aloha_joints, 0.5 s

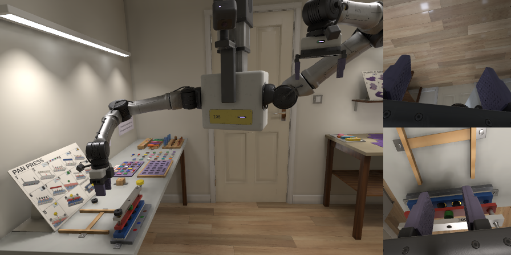R joints 78 63 -102 93 83 -68 98, 504 -424 925, 0 1 -100, -92 -40 -1, 42. L joints -3 126 28 120 133 -90 41, 342 336 1348, 0 0 -100, 0 -100 0, 94. Torso joints 571. Base. Camera 1069 288 1333, -88 -44 -19, -44 90 -5
[-0.050, 2.193, 0.497, 2.098, 2.313, -1.573, 0.707, 1.00, 1.366, 1.103, -1.778, 1.618, 1.455, -1.181, 1.711, 0.45, 0.571, 0.000, 0.000, 0.000]

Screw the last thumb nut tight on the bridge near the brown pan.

[-0.051, 2.193, 0.496, 2.100, 2.311, -1.572, 0.708, 1.00, 1.313, 1.270, -1.836, 1.519, 1.516, -1.059, 0.510, 0.45, 0.572, 0.000, 0.000, 0.000]
